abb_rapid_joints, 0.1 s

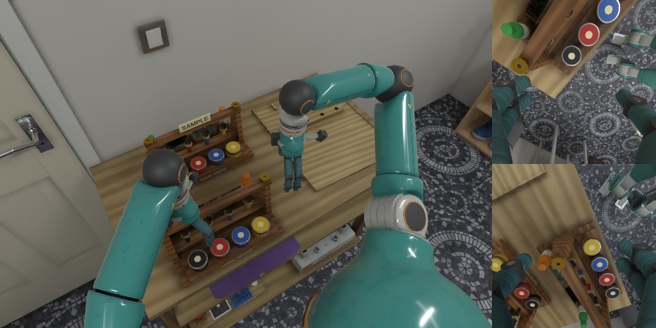R joints 152 96 -88 124 -54 102 115, 363 -259 251, 0 0 -100, -61 80 0, 100, tips 0 -59 146, 12 57 147, -12 58 147. L joints 139 45 -74 85 -66 102 -99, 483 14 251, -1 0 -100, -99 -12 1, 99, tips 0 59 145, 12 -58 147, -12 -57 147. Torso joints 365. Base. Camera 198 233 924, 31 -53 -79, -87 -49 -1
T_ROB_R: MoveAbsJ [151.9,95.5,-88.1,123.6,-54.4,101.8,114.9], vmax, fine, tool0;
T_ROB_R: g_MoveTo 99.7;
T_ROB_R: Set_thumb [0.0,-59.0,145.5];
T_ROB_R: Set_index [11.5,57.4,146.9];
T_ROB_R: Set_middle [-11.5,58.2,146.7];
T_ROB_L: MoveAbsJ [138.8,45.1,-73.5,85.1,-66.2,102.4,-99.1], vmax, fine, tool0;
T_ROB_L: g_MoveTo 99.2;
T_ROB_L: Set_thumb [0.0,58.7,145.3];
T_ROB_L: Set_index [11.5,-57.8,146.9];
T_ROB_L: Set_middle [-11.5,-57.5,146.9];
Set_torso [364.7];
Set_base [0.0,0.0,0.0];

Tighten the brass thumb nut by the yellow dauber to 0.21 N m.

Stop;
